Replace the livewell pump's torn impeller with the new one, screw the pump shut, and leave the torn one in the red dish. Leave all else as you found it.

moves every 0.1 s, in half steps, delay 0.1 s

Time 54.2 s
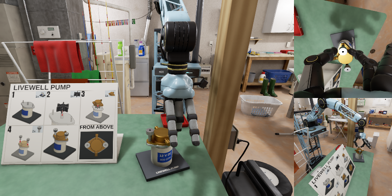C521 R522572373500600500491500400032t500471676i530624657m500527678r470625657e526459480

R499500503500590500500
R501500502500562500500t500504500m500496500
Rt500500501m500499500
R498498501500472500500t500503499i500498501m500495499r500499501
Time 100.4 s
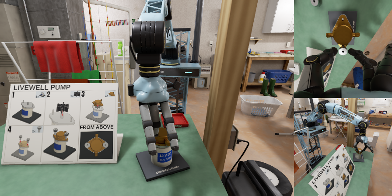C521 R501572366500600500519500402032t500471675i530624657m500526678r470624657e516470476

R500500500500594500500
R500500500500594500500e516500496
R503500501500592500500
R498500501500594500500
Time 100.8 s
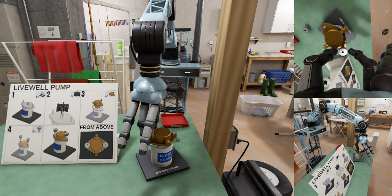C521 R501572366500600500454500411032t500471675i530624657m500526678r470624657e520469475

R500500500499594498500
R502500499499594498500
R500500500500594500500t500501500m500498500
R500500500500594500500t500504500m500496500
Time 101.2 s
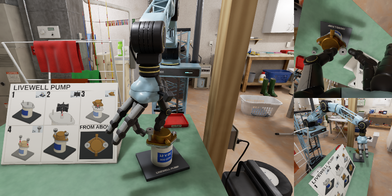C521 R501572366500600500405500468031t500471675i530624657m500526678r470624657e526469474

R500500500500588500500m500496500
R501498502500562500500m500496500
Rt500503500m500497500
R502500499500472500500t500501500m500498499
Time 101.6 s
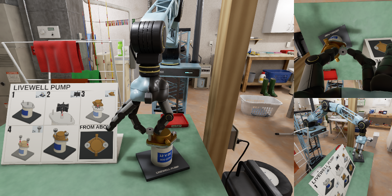C521 R501572366500600500401500512024t500475675i530624657m500522678r470624657e529469473

R500500500500430500500t500503499i500496503m500493497r500497503
R500500500500408500500t500506498i500493506m500488496r500494505
R500500500500404500500t500507498i500492506m500487496r500493506
R500500500500404500500i500492506r500492506
